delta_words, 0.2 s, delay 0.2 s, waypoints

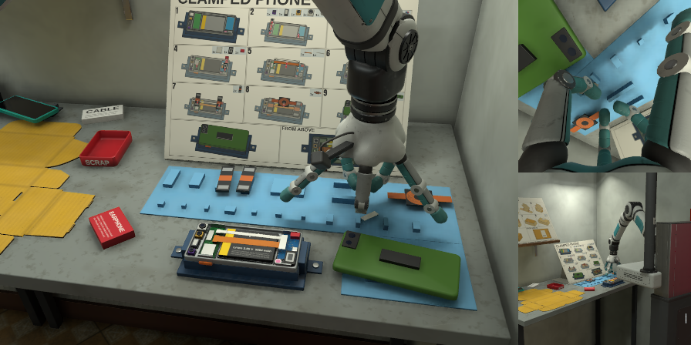R 142 454 582, 1 100 5, 25 -5 97, 27, tips 0 -22 132, 113 -37 129, 13 18 132, -13 17 132, -110 -36 132. Base. Camera 485, -2 57 82, 100 4 0

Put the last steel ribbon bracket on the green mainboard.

R right 7 up 4 near 6 tipnear 2 ccw 27 tipright 1 open 1t500500500i499501500m500500500r500500500l496499496 B500500500
